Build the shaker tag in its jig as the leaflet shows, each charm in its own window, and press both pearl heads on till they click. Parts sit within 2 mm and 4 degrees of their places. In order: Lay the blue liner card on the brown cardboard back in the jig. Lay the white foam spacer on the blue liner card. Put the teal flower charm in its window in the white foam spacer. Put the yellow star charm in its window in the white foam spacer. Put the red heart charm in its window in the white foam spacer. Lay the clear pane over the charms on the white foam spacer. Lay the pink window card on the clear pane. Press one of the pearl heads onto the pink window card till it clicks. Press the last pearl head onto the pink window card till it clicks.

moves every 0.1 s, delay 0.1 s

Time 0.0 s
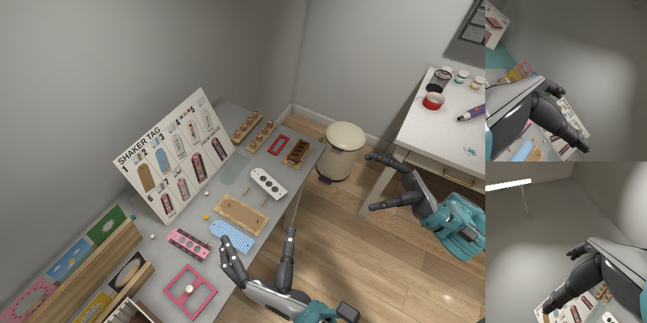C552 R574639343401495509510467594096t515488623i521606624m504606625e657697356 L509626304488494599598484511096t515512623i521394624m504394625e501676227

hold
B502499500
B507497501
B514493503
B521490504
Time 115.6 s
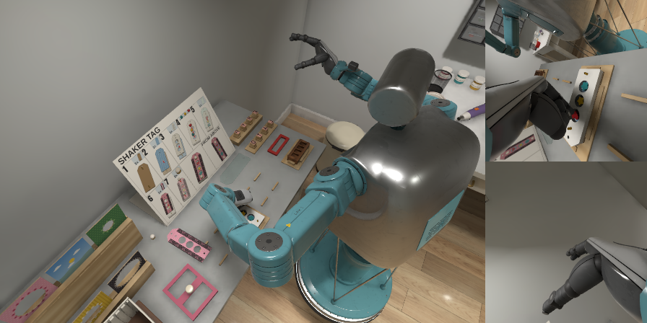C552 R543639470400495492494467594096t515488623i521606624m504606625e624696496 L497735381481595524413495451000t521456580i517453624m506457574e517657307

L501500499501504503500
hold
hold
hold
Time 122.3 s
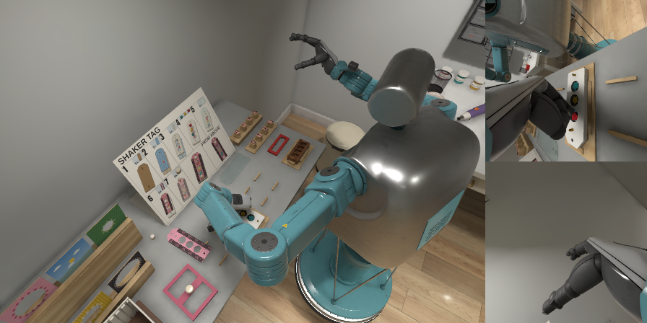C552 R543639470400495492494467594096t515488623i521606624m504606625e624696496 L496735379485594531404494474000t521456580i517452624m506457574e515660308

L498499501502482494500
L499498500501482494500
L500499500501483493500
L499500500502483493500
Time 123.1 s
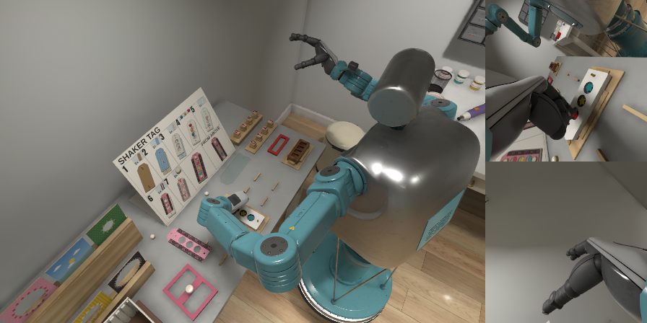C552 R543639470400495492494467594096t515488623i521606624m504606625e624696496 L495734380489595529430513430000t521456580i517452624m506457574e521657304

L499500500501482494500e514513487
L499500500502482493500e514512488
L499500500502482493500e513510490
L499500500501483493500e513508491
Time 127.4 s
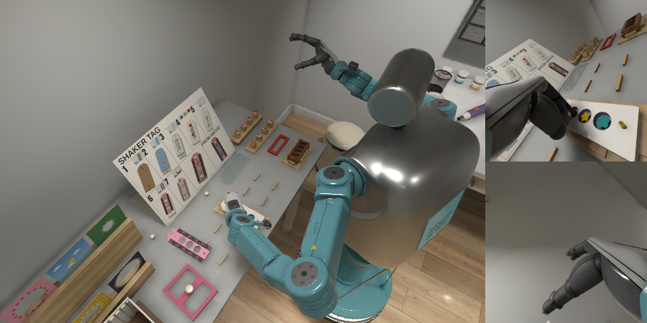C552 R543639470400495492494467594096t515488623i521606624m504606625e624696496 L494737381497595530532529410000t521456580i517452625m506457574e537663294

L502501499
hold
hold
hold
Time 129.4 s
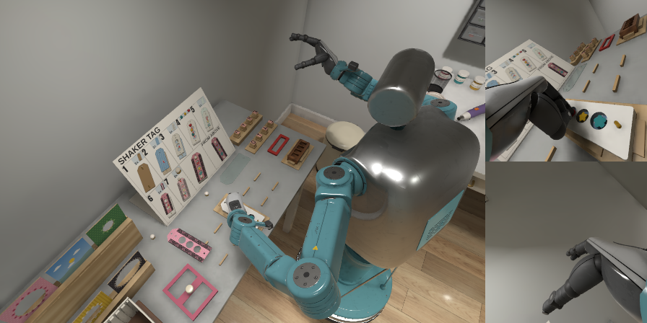C552 R543639470400495492494467594096t515488623i521606624m504606625e624696496 L496737380497595530532529410000t521456580i517453624m506457574e538663293

Li501504499
L501500500i501505498
Li500503498
L500501500i500501499
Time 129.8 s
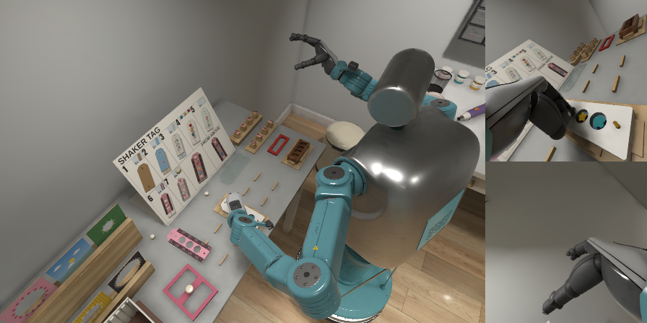C552 R543639470400495492494467594096t515488623i521606624m504606625e624696496 L496737380497595530532529410000t521456580i518457623m506457574e539662293

hold
hold
L499498500
L499495500i500501500
L496492501i499498501
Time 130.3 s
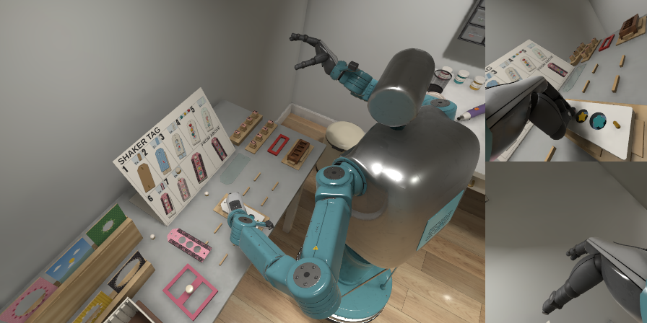C552 R543639470400495492494467594096t515488623i521606624m504606625e624696496 L496737380497595530532529410000t521456580i518457622m506457574e539662293

L494492501i499496502
L495495501i499495502
hold
L500500500
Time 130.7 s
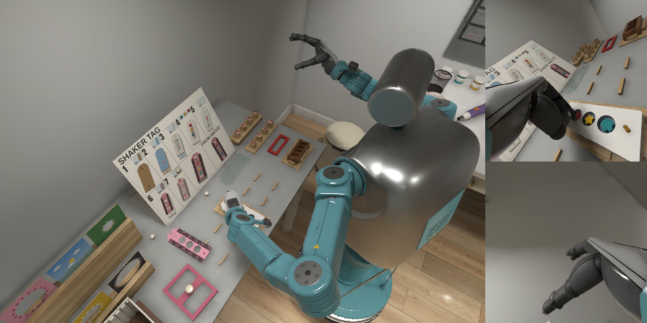C552 R543639470400495492494467594096t515488623i521606624m504606625e624696496 L494734381497595530532529410000t521456580i517453624m506457574e538661294

hold
hold
L500500500497499500500
L500500501494499501500
L500500502491500502500
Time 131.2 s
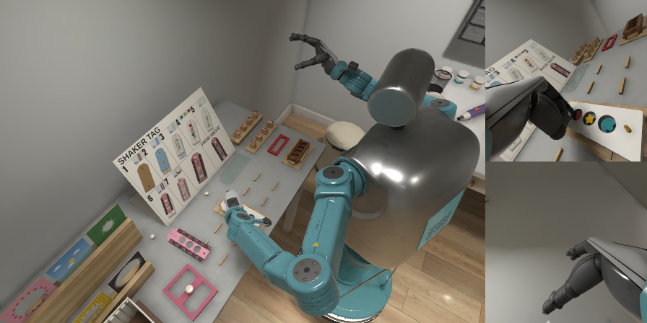C552 R543639470400495492494467594096t515488623i521606624m504606625e624696496 L494734380497596527532527409000t521456580i517452624m506457574e538659294

L500500502488500502500
L500501503486499502500
L500501504486499502500
L501501504485499502500
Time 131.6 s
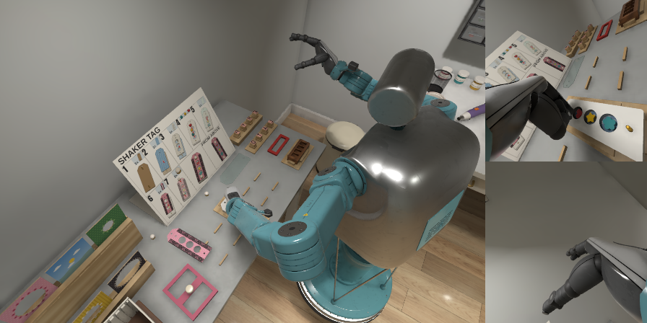C552 R543639470400495492494467594096t515488623i521606624m504606625e624696496 L494734381494599509532511406000t521456580i517452624m506457574e529642305

L500501503485500503500
L501503504485500502500
L501503503486500502500
L501502502489500502500
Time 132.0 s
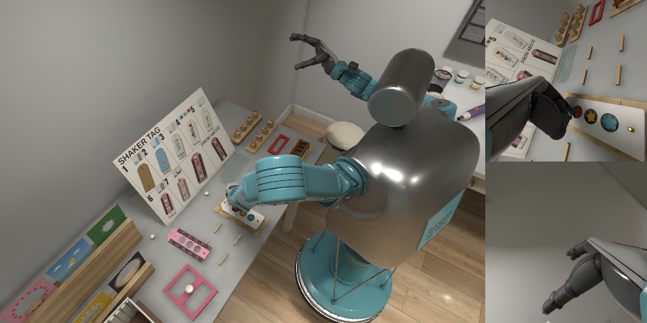C552 R543639470400495492494467594096t515488623i521606624m504606625e624696496 L494735381491599488533491406000t521456580i517452624m506457574e520623332

L500501502493500501500
L500500501496500500500
L500500500
hold
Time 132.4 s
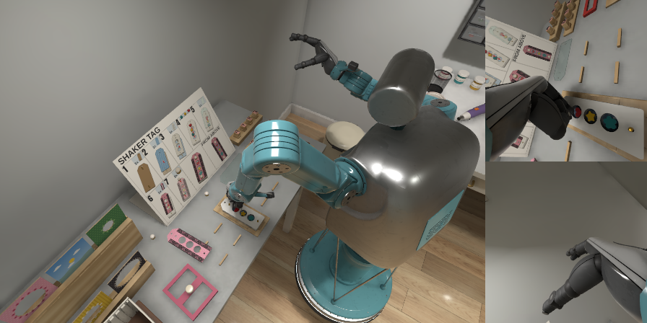C552 R543639470400495492494467594096t515488623i521606624m504606625e624696496 L494735382489597478533483407000t521456580i517452624m506457574e519617348

hold
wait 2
L500501499
L500502498
L500503499
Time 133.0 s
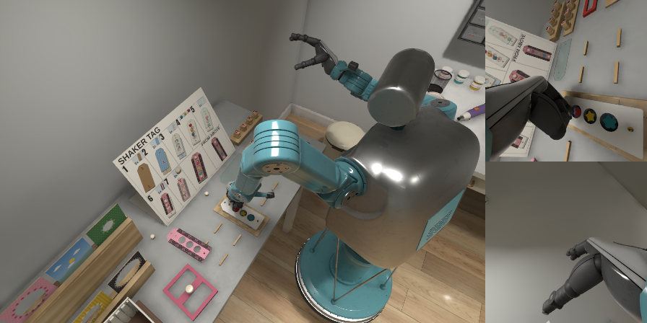C552 R543639470400495492494467594096t515488623i521606624m504606625e624696496 L494735382489597478533483407000t521456580i517452624m506457574e519617348

L500503500
hold
L500501500
hold
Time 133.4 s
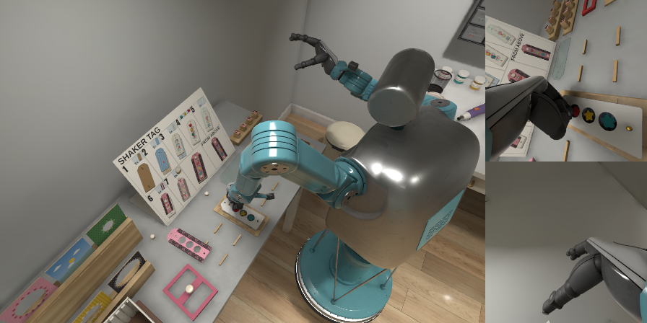C552 R543639470400495492494467594096t515488623i521606624m504606625e624696496 L494736381490597478533483407000t521456580i517452624m506457574e518618348

L500501500
L500501500
L500501500
L500501500
L500501500
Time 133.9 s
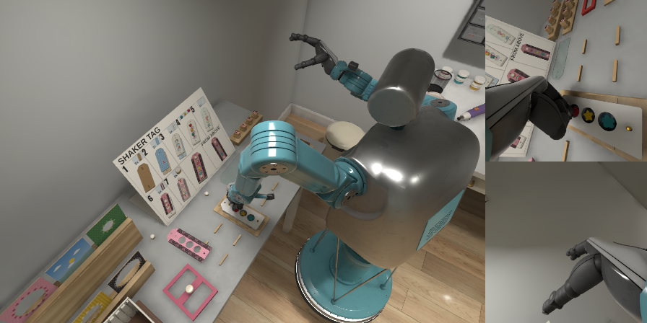C552 R543639470400495492494467594096t515488623i521606624m504606625e624696496 L494736381490597478533483407000t521456580i517452624m506457574e517618348

L500501500
L500501500
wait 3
L501500500
L501500501
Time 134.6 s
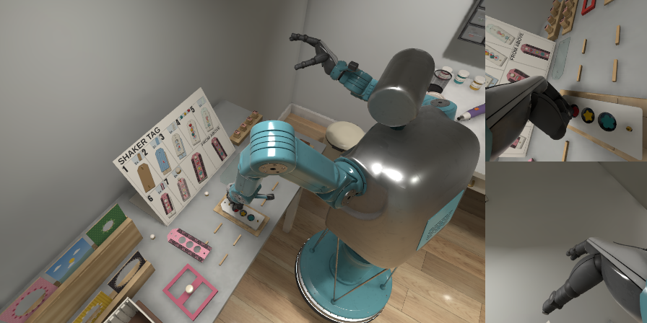C552 R543639470400495492494467594096t515488623i521606624m504606625e624696496 L494737381489597478533483407000t521456580i517453624m506457574e517618348

L502500501
hold
hold
hold
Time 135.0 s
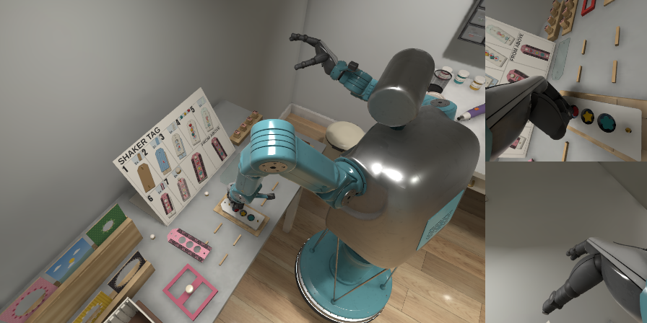C552 R543639470400495492494467594096t515488623i521606624m504606625e624696496 L494737382489597478533483407000t521456580i517452625m506457574e517618349

hold
L501500501
L501500502
hold
Li500501499
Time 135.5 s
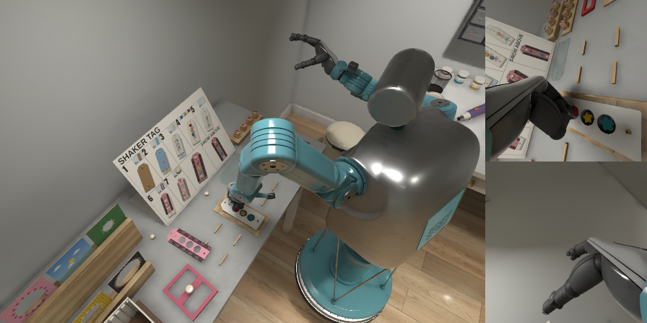C552 R543639470400495492494467594096t515488623i521606624m504606625e624696496 L495737382489597478533483407000t521456580i517452625m506457574e517618349

hold
hold
Li500502499
Li500497501
L500499500i500498501
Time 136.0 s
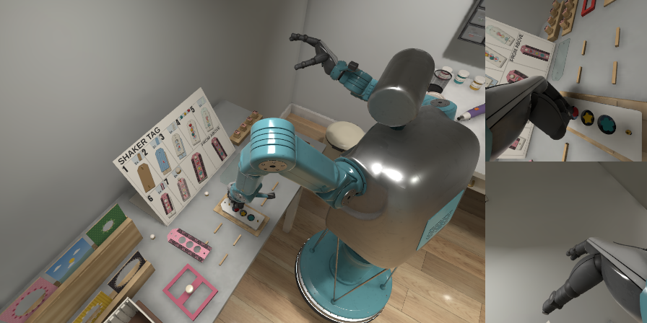C552 R543639470400495492494467594096t515488623i521606624m504606625e624696496 L494737382489597478533483407000t521456580i517451624m506457574e517618350

L499498500i501505498
L499497500
L499497500i500503500
L500497500
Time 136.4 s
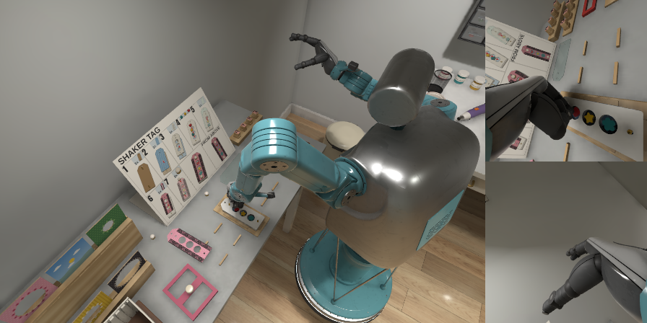C552 R543639470400495492494467594096t515488623i521606624m504606625e624696496 L494736382489597478533483407000t521456580i518454623m506457574e518617349

L500497500
Li500499501
hold
hold
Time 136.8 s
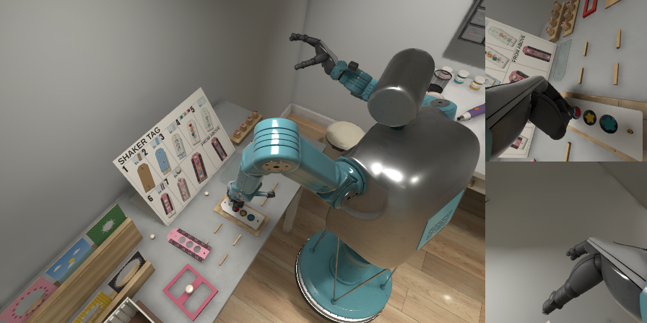C552 R543639470400495492494467594096t515488623i521606624m504606625e624696496 L494735382490597478533483407000t521456580i517452625m506457574e519617349

hold
L499501499
L499503498
L500503499
L500503500
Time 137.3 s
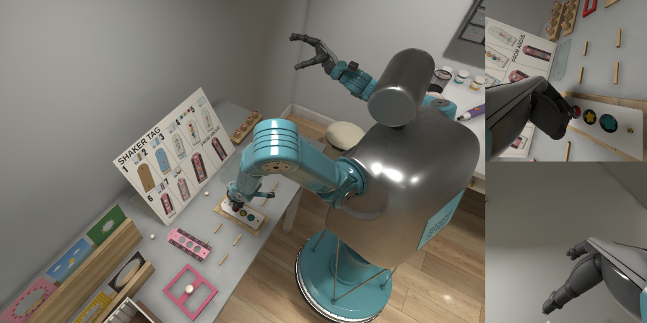C552 R543639470400495492494467594096t515488623i521606624m504606625e624696496 L494735382489597478533483407000t521456580i518454624m506457574e518617348

L500503500
hold
hold
L500500500
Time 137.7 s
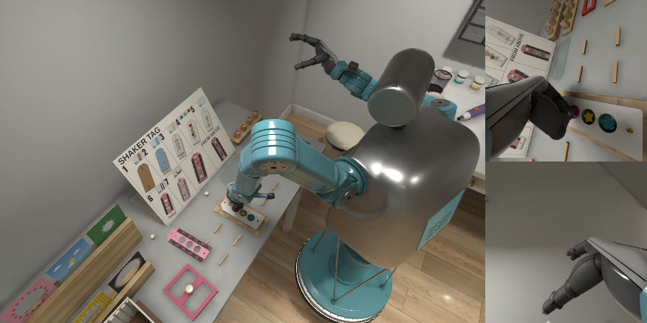C552 R543639470400495492494467594096t515488623i521606624m504606625e624696496 L494736382490597478533483407000t521456580i518454624m506457574e517618349

Li499498501
Li499497501
hold
hold
hold
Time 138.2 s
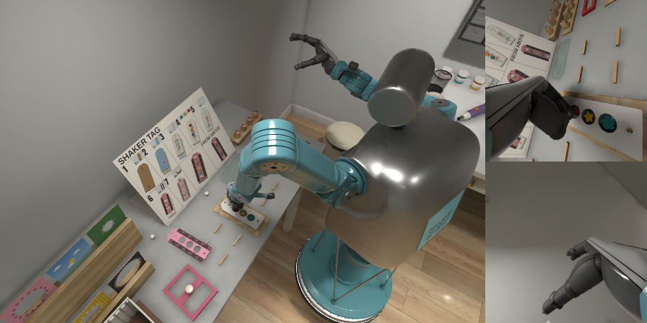C552 R543639470400495492494467594096t515488623i521606624m504606625e624696496 L494736382489597478533483407000t521456580i517452624m506457574e517618349

hold
hold
hold
L500500500
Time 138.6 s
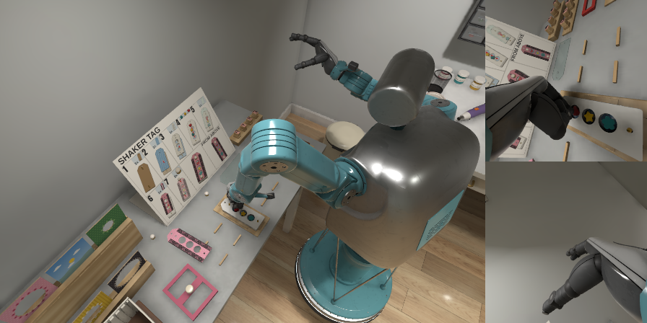C552 R543639470400495492494467594096t515488623i521606624m504606625e624696496 L494736382489597478533483407000t521456580i517452625m506457574e517618349

L500499500
L500498500
L500497500
L500497500i500501500
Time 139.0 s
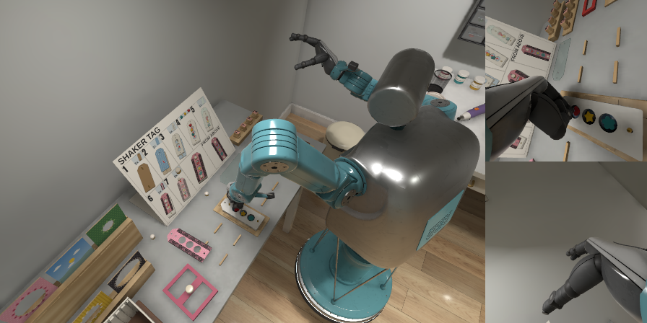C552 R543639470400495492494467594096t515488623i521606624m504606625e624696496 L494736382489597478533483407000t521456580i517451625m506457574e518617349

L500497500
L500497500
hold
hold
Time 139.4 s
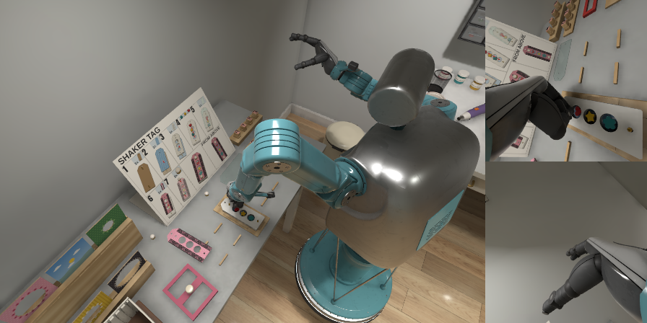C552 R543639470400495492494467594096t515488623i521606624m504606625e624696496 L494734382490597478533483407000t521456580i517452625m506457574e519617348

hold
L499501500
L498502499
L498503499
hold
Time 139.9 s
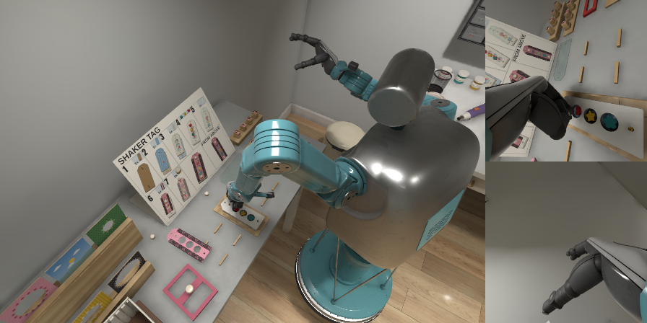C552 R543639470400495492494467594096t515488623i521606624m504606625e624696496 L494735382490597478533483407000t521456580i517452625m506457574e519617348

L500502500
L500502500
L500503500
L500503500
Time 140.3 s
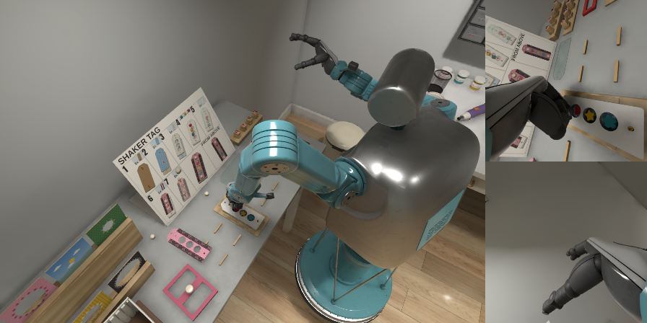C552 R543639470400495492494467594096t515488623i521606624m504606625e624696496 L493736382489597478533483407000t521456580i517452625m506457574e518617348

L500502500
hold
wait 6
L500500501
L501499501
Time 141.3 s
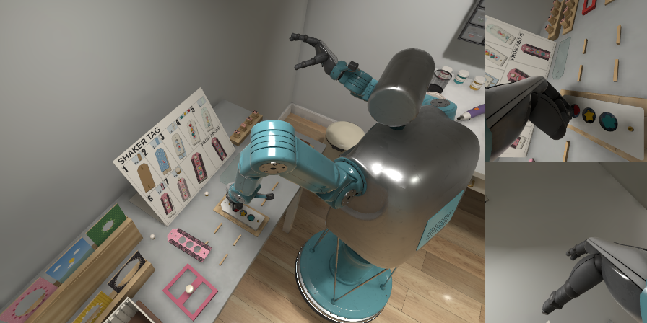C552 R543639470400495492494467594096t515488623i521606624m504606625e624696496 L493737382489597478533483407000t521456580i517452625m506457574e517618348

L502499501
L502500501
hold
L501500501
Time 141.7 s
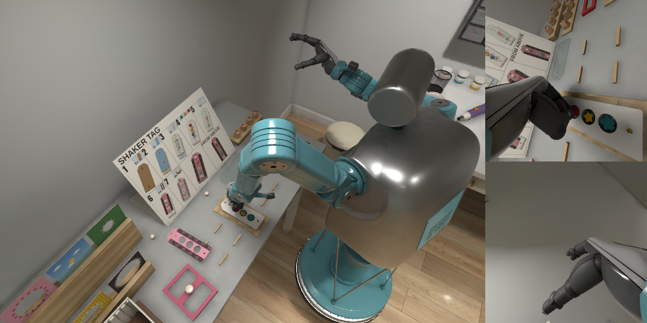C552 R543639470400495492494467594096t515488623i521606624m504606625e624696496 L494736382489597478533483407000t521456580i517452625m506457574e517618349

hold
hold
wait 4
L500501501
hold
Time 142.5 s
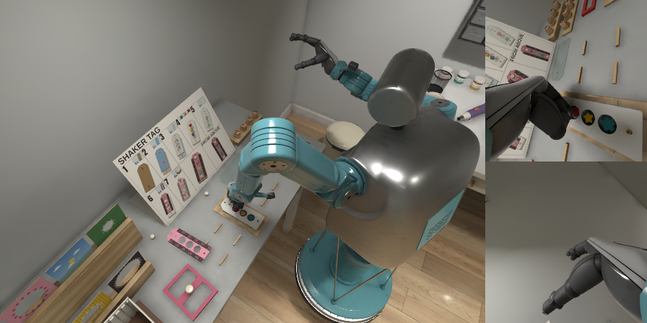C552 R543639470400495492494467594096t515488623i521606624m504606625e624696496 L494736382489597478533483407000t521456580i517452625m506457574e517618350

L501500501
hold
hold
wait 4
L501500501
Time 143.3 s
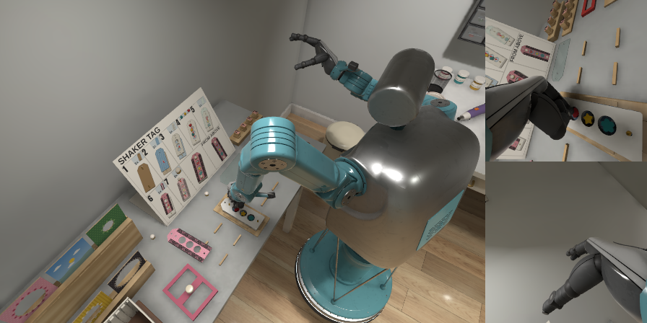C552 R543639470400495492494467594096t515488623i521606624m504606625e624696496 L495736383489597478533483407000t521456580i517452625m506457574e517618350

hold
hold
hold
hold
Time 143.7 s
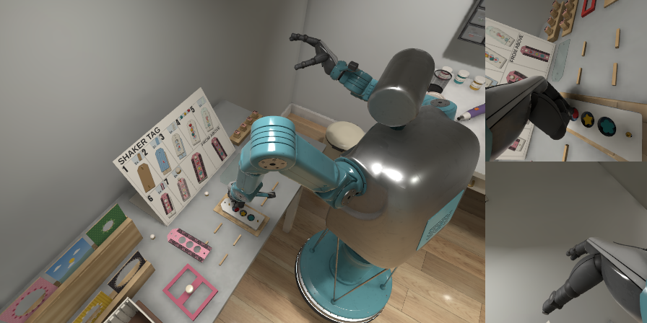C552 R543639470400495492494467594096t515488623i521606624m504606625e624696496 L495736383489597478533483407000t521456580i517452625m506457574e517617351

hold
hold
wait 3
L501500501
hold
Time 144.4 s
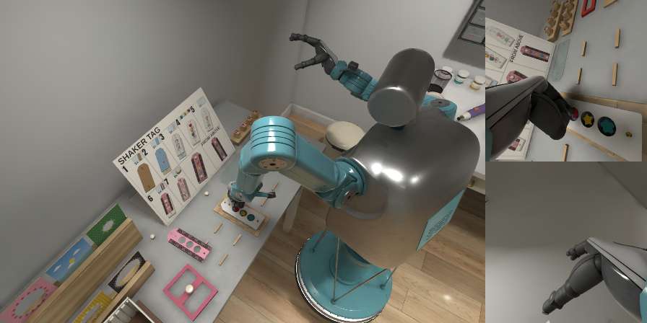C552 R543639470400495492494467594096t515488623i521606624m504606625e624696496 L495736383489597478533483407000t521456580i517452625m506457574e517617351

hold
hold
L500500500
hold
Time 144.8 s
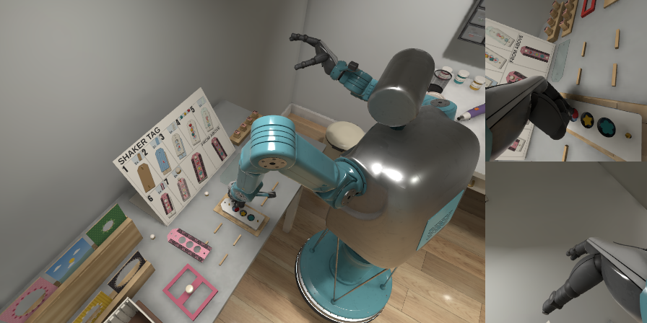C552 R543639470400495492494467594096t515488623i521606624m504606625e624696496 L495736383490597478533483407000t521456580i517452625m506457574e517617351

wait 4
L501500500
hold
hold
hold
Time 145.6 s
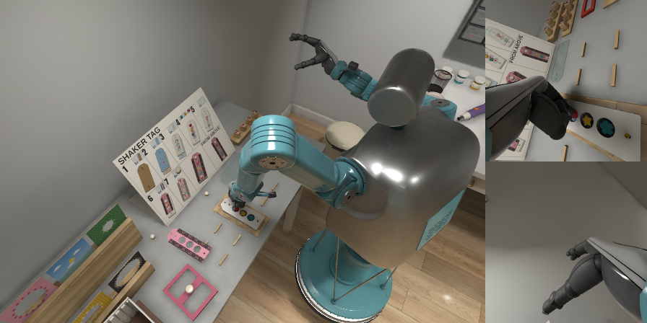C552 R543639470400495492494467594096t515488623i521606624m504606625e624696496 L495736383490597478533483407000t521456580i517452625m506457574e517617351

hold
hold
L499500501
L498499501
L498498500
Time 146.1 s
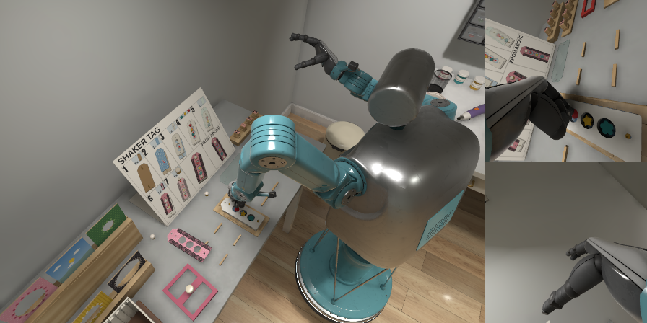C552 R543639470400495492494467594096t515488623i521606624m504606625e624696496 L495736383489597478533483407000t521456580i517452625m506457574e517617351

L498497499
L498496499
L499496499
L499497499e503499494
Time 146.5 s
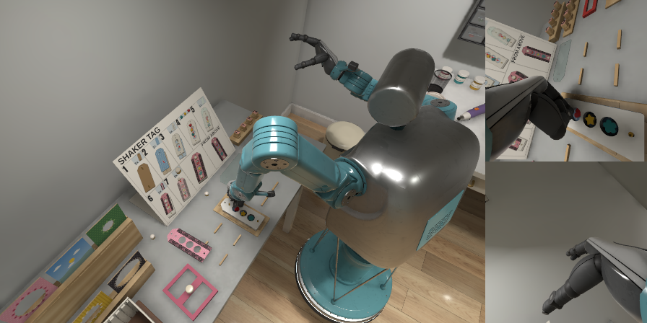C552 R543639470400495492494467594096t515488623i521606624m504606625e624696496 L494735383489597478533483407000t521456580i517452625m506457574e518617350

L500499500e501500496
hold
hold
hold
L501500499
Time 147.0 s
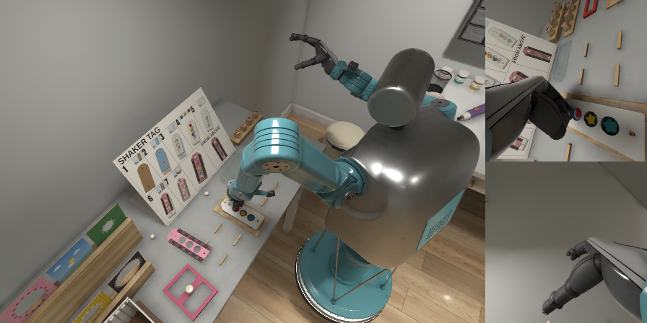C552 R543639470400495492494467594096t515488623i521606624m504606625e624696496 L494735383490597478533483407000t521456580i517452625m506457574e519617349

L502500497
L503501496
L504502496
L503502497
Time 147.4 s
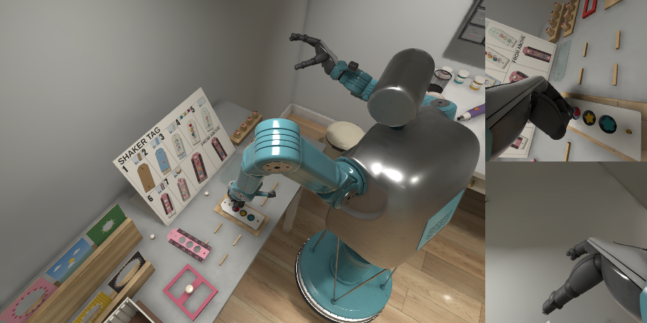C552 R543639470400495492494467594096t515488623i521606624m504606625e624696496 L495735382489597478533483407000t521456580i517452625m506457574e519617348

L501502498
L500502499
hold
L500501500
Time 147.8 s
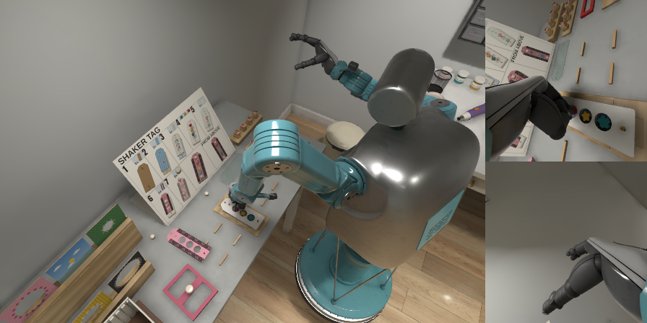C552 R543639470400495492494467594096t515488623i521606624m504606625e624696496 L496736381489597478533483407000t521456580i517452625m506457574e519617348

L500501500
L500501500
L500501500
L500501500
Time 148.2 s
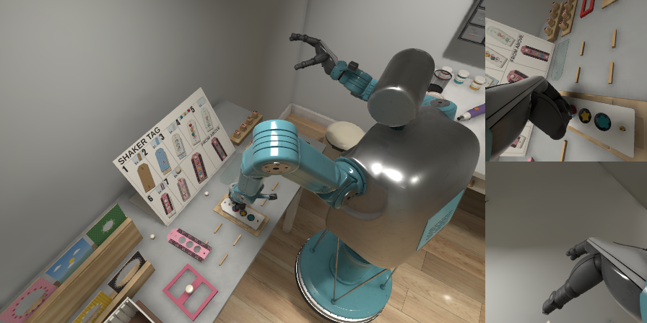C552 R543639470400495492494467594096t515488623i521606624m504606625e624696496 L496736381489597478533483407000t521456580i517452625m506457574e518617348

hold
L500500500
hold
Li500501500
hold
Li500501500
Li500499500
hold
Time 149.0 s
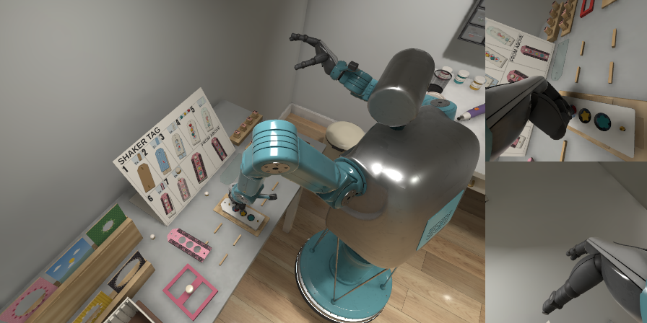C552 R543639470400495492494467594096t515488623i521606624m504606625e624696496 L496736381489597478533483407000t521456580i517454624m506457574e518617348

hold
L500501500i500501500
hold
L500500500i500501500
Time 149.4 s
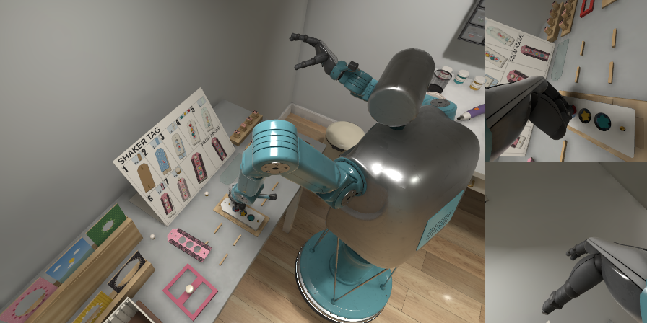C552 R543639470400495492494467594096t515488623i521606624m504606625e624696496 L496736381489597478533483407000t521456580i517453624m506457574e518617348

L499500500i500499500
L498500500
hold
L498500501
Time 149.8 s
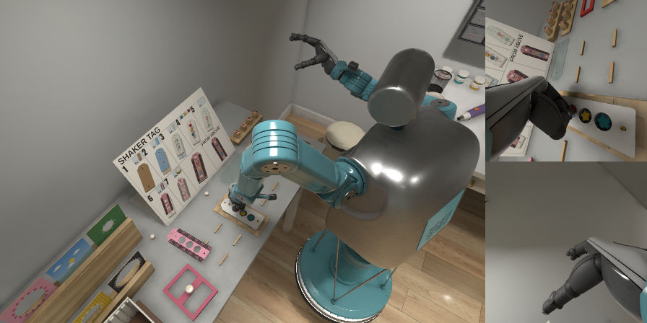C552 R543639470400495492494467594096t515488623i521606624m504606625e624696496 L495736381490597478533483407000t521456580i518454624m506457574e518618348

L497500501i500498501
L497501500
L499501500
Li499498501
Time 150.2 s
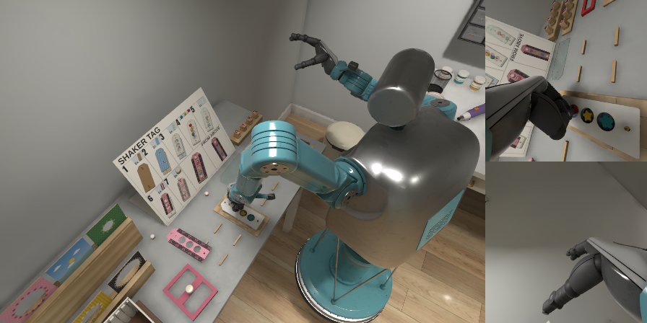C552 R543639470400495492494467594096t515488623i521606624m504606625e624696496 L494736381489597478533483407000t521456580i518454624m506457574e517618348

hold
Li499497501
hold
Li499496501
hold
Li499496501
hold
L500500500
